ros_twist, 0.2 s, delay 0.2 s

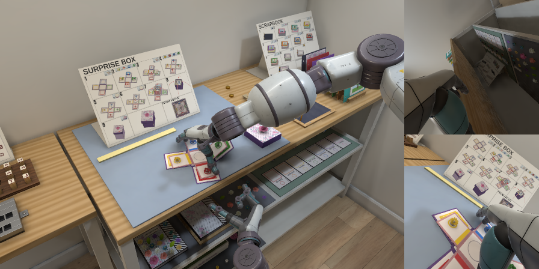R 859 -55 831, 8 -3 -100, 100 -4 8, 119, tips 22 -45 129, 34 161 136, 2 160 148. L 683 -53 771, 100 -7 1, 7 100 -1, 86, tips 21 14 152, 21 -130 152, 9 -55 93. Base. Camera 232 449 1548, 61 -51 -61, -64 -77 0

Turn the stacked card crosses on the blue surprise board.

right_twist: {linear: {x: -0.021, y: -0.002, z: -0.002}, angular: {x: 0.00, y: 0.02, z: 0.73}}
right_gripper: {position: 0.119}
right_thumb: {thumb_x: 0.000, thumb_y: 0.000, thumb_z: 0.000}
right_index: {index_x: 0.000, index_y: 0.000, index_z: 0.000}
right_middle: {middle_x: 0.000, middle_y: 0.000, middle_z: 0.000}
left_twist: {linear: {x: 0.000, y: 0.000, z: 0.000}, angular: {x: 0.00, y: 0.00, z: 0.00}}
left_gripper: {position: 0.086}
left_thumb: {thumb_x: 0.000, thumb_y: 0.000, thumb_z: 0.000}
left_index: {index_x: 0.000, index_y: 0.000, index_z: 0.000}
left_middle: {middle_x: 0.000, middle_y: 0.000, middle_z: 0.000}
cmd_vel: {linear: {x: 0.000, y: 0.000}, angular: {z: 0.00}}
